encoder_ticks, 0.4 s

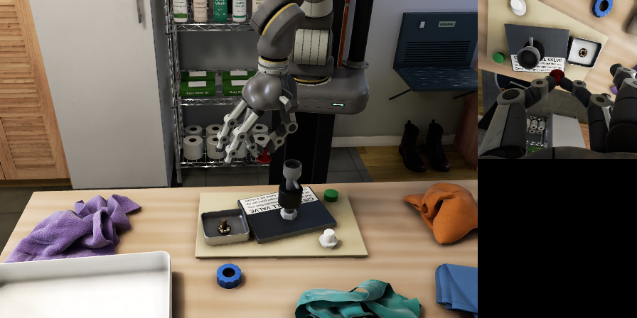R joints 2 15 -9 103 -19 71 33, 565 -100 217, 3 -5 -100, 45 -89 5, 5, tips 0 -15 174, 30 96 175, 0 13 177, -30 95 176. Torso joints 694. Camera 1445 -56 749, -83 -10 -54, -12 99 1
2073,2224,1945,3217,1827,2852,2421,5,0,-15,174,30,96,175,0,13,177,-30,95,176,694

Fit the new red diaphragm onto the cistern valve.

2015,2211,1973,3221,1811,2865,2477,0,0,11,161,30,94,176,0,-26,152,-30,94,176,694
